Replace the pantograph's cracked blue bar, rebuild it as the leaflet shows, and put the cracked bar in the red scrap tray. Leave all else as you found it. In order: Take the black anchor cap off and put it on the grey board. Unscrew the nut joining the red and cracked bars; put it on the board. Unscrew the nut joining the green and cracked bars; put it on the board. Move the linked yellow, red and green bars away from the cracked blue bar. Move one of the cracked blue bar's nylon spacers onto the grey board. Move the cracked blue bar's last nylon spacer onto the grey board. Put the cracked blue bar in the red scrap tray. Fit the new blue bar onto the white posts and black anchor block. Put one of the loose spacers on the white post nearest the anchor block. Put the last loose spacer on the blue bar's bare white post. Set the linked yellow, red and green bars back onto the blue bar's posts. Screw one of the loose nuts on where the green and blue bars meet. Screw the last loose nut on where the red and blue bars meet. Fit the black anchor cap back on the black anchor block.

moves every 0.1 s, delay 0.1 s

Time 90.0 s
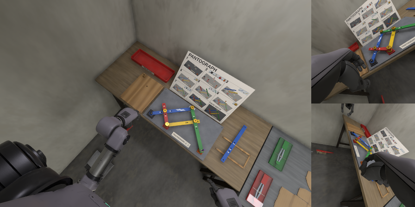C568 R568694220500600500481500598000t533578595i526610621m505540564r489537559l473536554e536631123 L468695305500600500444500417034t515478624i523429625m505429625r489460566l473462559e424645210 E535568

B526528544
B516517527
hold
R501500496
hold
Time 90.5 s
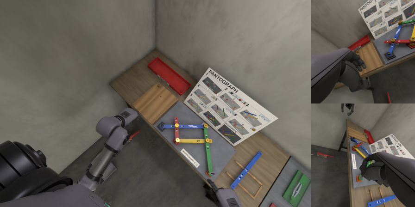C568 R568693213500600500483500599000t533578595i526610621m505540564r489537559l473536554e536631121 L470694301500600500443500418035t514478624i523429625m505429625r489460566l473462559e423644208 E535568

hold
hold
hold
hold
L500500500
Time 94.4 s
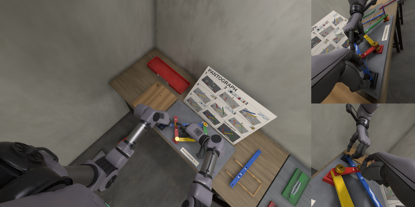C568 R545719296475592530441461571000t533578595i526610621m505540564r489537559l473536554e535644209 L512720306500600500400500500035t514478624i523428625m505429625r489460566l473462559e452649241 E535568

L500506500
L500506500
L500506500
L500506500
L500506500
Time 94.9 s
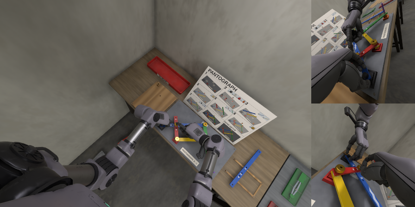C568 R545719296475592530441461571000t533578595i526610621m505540564r489537559l473536554e535644209 L512723306500600500400500500034t514478624i523429625m505429625r489460566l473462559e452649243 E535568

L500500500
hold
hold
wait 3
R501508500 L499500500499500497500t501499500
R503515501 L498500501499500493500t501496500i500503500m500504500
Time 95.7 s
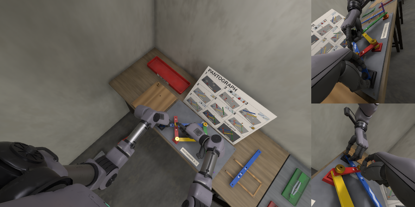C568 R545719296475592530441461571000t533578595i526610621m505540564r489537559l473536554e535644209 L512723306500600500400500500034t514478624i523429625m505429625r489460566l473462559e452649243 E535568

R502516501 L497501501500500490500t501494499i500502500m500503499
R501513501 L498501501500500490500t502478494i499510498m500510497r500500498l500500498
R500512500 Lt500499500i500501500m500501500r500501500l500501500
R500511500 Lt500495499i500503500m500503500
R501511499i500497501 L502500500500500499500t499508502i500497501m500497502r500500501l500500501
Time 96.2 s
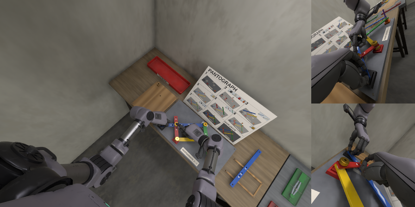C568 R546725297474592530441460571000t533578595i527613620m505540564r489537559l473536554e540642214 L511724306513599499401513500016t516466622i522435624m505436624r489460565l473462558e446649244 E535568

R499512500 Lt499507502m500498501
R499510501i499494503
R498508501i499491504 Lt499504501
Ri499489505 Lt500501500
Ri499487506
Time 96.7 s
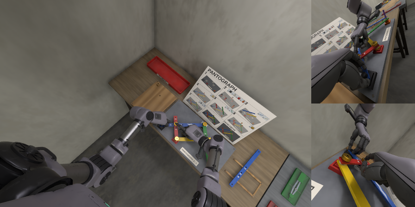C568 R547728296472591532442458569000t533578595i528621616m505540564r489537559l473536554e545640217 L512724306514599499401514500028t515475625i522433625m505433625r489460566l473462559e445649244 E535568

Ri498486507
Ri498484507 Lt500499500
Ri498483507 Lt500498500
Ri498482507
Ri498482507
Ri498481507
Ri498480507 L499499501
Ri498478508 L498499501
Ri498478508
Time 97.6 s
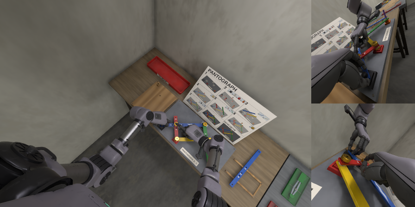C568 R546727297472590533442457569000t533578595i527617618m505540564r489537559l473536554e545640216 L512723306514599499401514500026t515474625i522433625m505433625r489460566l473462559e445649244 E535568

R498508500496501496500i498477508
Ri497475508
hold
Ri497474508
Ri497473508 L500501500
Ri497472507 L500501500501500500500t500495500i500503500m500504500
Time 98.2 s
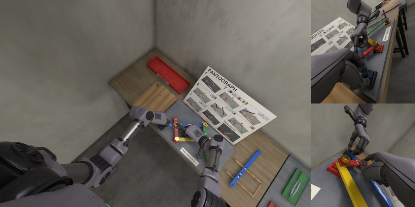C568 R546727297472590533442456568000t533578595i527615619m505540564r489537559l473536554e544640216 L511723306514599499401514500026t515474625i522433625m505433625r489460566l473462559e445650244 E535568

Ri497470507 Lt500494500i500504500m500505500
Lt500494500i500504500m500505500
Lt500500499i500504500m500505500
Ri497471506 L500500500i500504500m500505500
Ri497470506 Li500504500m500505500
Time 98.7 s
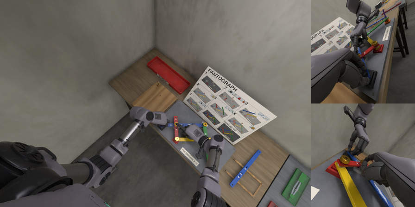C568 R546726297471590534442456568000t533578595i527613620m505540564r489537559l473536554e544640216 L511724306514599500401514501019t515471625i522437625m505438625r489460566l473462559e445649244 E535568

Li500504500m500505500
Ri497470506 Li500505500m500505500
Ri497470506 Li500505500m500506500
Ri497469506 Lt501493499i500503499m500504498
Lt502478493i499509495m500510494r500500498l500500498
Lt504466486i499516492m500515490r500500497
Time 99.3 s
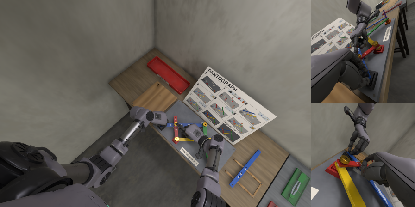C568 R546726297471590534442456568000t533578595i527612621m505540564r489537559l473536554e544640216 L512723307514599500401514501011t515469624i521443625m505445625r489460565l473462559e445650244 E535568

Ri497468506 Lt504465483i498519491m500518489r500500497l500500497
Lt505466484i498520491r500500497
Lt504474490i499517493m500514493r500500497l500500498
Lt504478492i499516494m500512494r500500497l500500498
Ri497467506 Lt505476490i499517493m500513493r500500497l500500498
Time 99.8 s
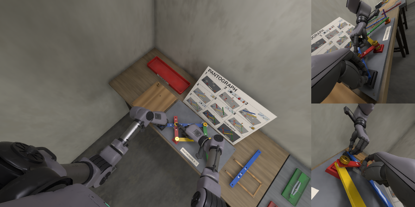C568 R546726297471590534442455568000t533578595i527611621m505540564r489537559l473536554e544640216 L511724307514599500401514501008t514466623i521442625m505446625r489460561l473462555e445650244 E535568

Lt505477491i499516493m500512493r500499497l500499498
Lt505474489i499518492m500514492r500499497l500499498
Ri497467505 Lt506469486i498521491m500516491l500499498
Lt506467484i498521490m500517490r500499499l500499498
hold
Lr500498499l500499499
Lm500516491
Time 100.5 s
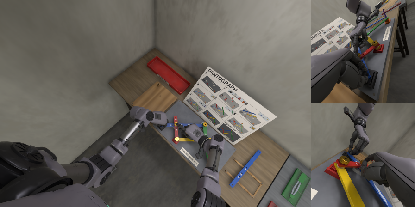C568 R544728296471589534442455568000t533578595i526610621m505540564r489537559l473536554e543643214 L510726305514599500401514501007t514466623i521442625m505447625r488457556l472460551e444652242 E535568

hold
Ri497469505
L500499499
L500498499
L500496499
L500494499
Ri497470505 L500492499
L500491499
L499496499t506470486m500512493
Lt505477491i499517493m500507496
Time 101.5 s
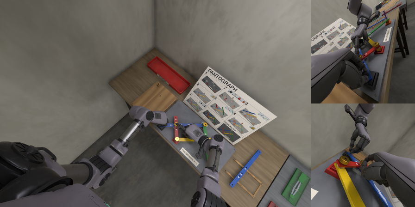C568 R546726298471589534442455568000t533578595i526610621m505540564r489537559l473536554e544640216 L511721307514599500401514501006t515467623i521442625m505449624r488457556l472460551e445650243 E535568

Ri497470506 L500500500
Lm500506497
Lt502477491
hold
hold
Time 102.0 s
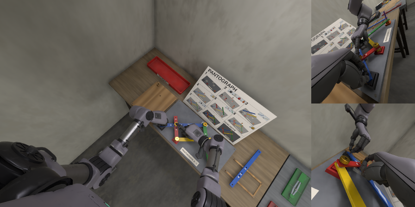C568 R546726297471590534442456568000t533578595i527611621m505540564r489537559l473536554e544640216 L511721306514599500401514500007t517467623i521442625m505449624r488457556l472460551e445650243 E535568

hold
L500500499
hold
hold
hold
R501505497i497468506 L499489500t501480493i499515494m500504498
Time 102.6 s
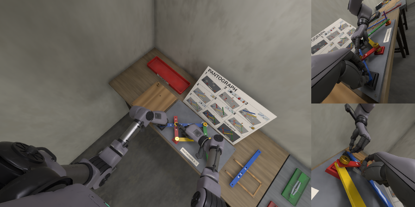C568 R546726297471590534442456568000t533578595i527611621m505540564r489537559l473536554e544640216 L512721306514599500401514500007t517467623i521442625m505449624r488457556l472460551e445649243 E535568

R501497497 L500478501t500483495i499514495m500502499
R505486497 L503477507500500502500t500485495
R511476495i497472503 L509485516499500504500i499513495
R515464491496501497500 L516494529500500507500t501487496i499512495m500502499
R513456488497503498500i501508499 L517502538500500509500
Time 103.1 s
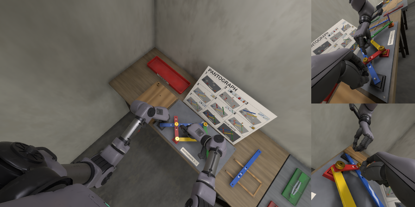C568 R549716295475592530441461571000t533577596i524581626m505540564r489537559l473536554e536645208 L514713313508600500400508500008t515468624i521442625m505447625r488457556l472460551e450649247 E535568

R512460473495505499500i502519498 L514513533500500508500
R511467457493507498500i502520497 L509524521500500506500t502484495m500503499
R509472446491509498500i501513497 L504532508t502482494i499512495m500504498
R509474442491510498500i501511497 L501531502i499513495
R510476441491511497500i501508498 L500524500t503481494i499515495m500506498
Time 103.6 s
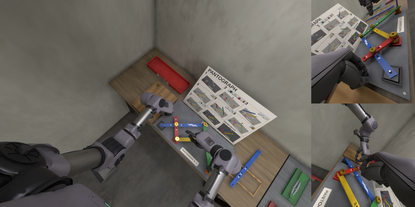C568 R554700278481595523449470580000t533578595i526603623m505540564r489537559l473536554e528649191 L518722323499600499400499500008t514468624i521443625m505447625r488457556l472460551e458646260 E535568

R511479439491511497500 L500515500t502485495i499511496m500504498
R512484440492511497500i500502499 L499507500t501495499i500504499m500501500
R514487439492511496500 L500503500t500501500i500500499m500499500
R515492438491511496500 Li500499500
R516496439492511496500 Lt500501500m500499500
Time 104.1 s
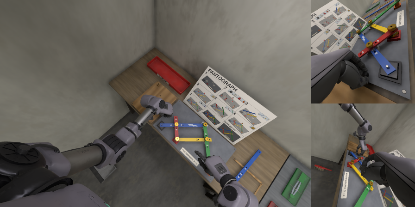C568 R562690243492599510467487593000t533578595i526610621m505540564r489537559l473536554e526646154 L518728323500600500400500500012t514470624i521441625m505446625r488457556l472460551e459645263 E535568

R517499441493511496500 Li500499500m500499500
R516500444493510495500 Lt500502499i500497499m500496499
R513501454494509496500 Lt500506499i501491499m500490499r500501503l500501502
R509501469496506497500 Lt500508500i501489500m500485500r500503506l500502505
R504500485 Lt501505501i501493501m500490501r500503506l501502505
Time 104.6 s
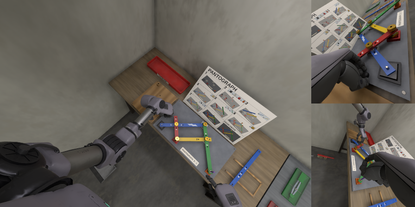C568 R569690219499600501481499598000t533578595i526610621m505540564r489537559l473536554e536632128 L518728323500600500400500500022t514474623i522435625m505439624r488457557l472461552e459645263 E535568

R501500495 Lt501501501i500498501r500502506l500501505
L499500500t501498500i500501500r500500504l500500504
Lt500497500r500500503l500500503
L500499500r500500502
L500492500
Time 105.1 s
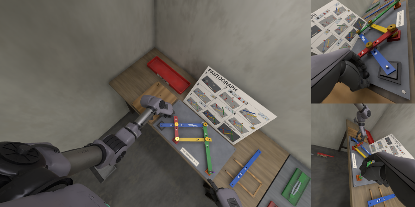C568 R570690216500600500482500598000t533578595i526610621m505540564r489537559l473536554e538628123 L518728323500600500400500500029t515475624i522432625m505431626r489460565l473462559e459645263 E535568

L500482500
L500470500
L500463500
L500467500
L500479500
